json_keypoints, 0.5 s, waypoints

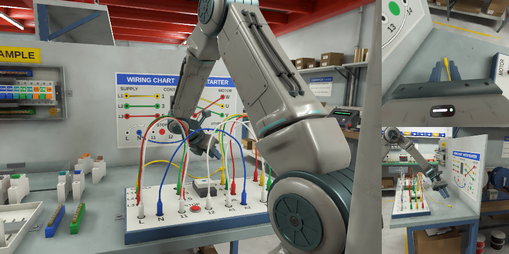R 582 -166 68, 21 -75 -63, -96 -28 1, 21. Base. Camera -118 289 292, 88 -45 -14, -45 -89 2
{"arm": {"points": [556.7, -76.3, 143.2, 601.6, -160.4, 67.5, 562.3, -171.9, 68.0]}, "base": [0.0, 0.0, 0.000]}

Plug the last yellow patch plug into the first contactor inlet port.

{"arm": {"points": [550.6, -108.4, 83.6, 608.0, -189.6, 13.3, 570.5, -206.1, 13.6]}}
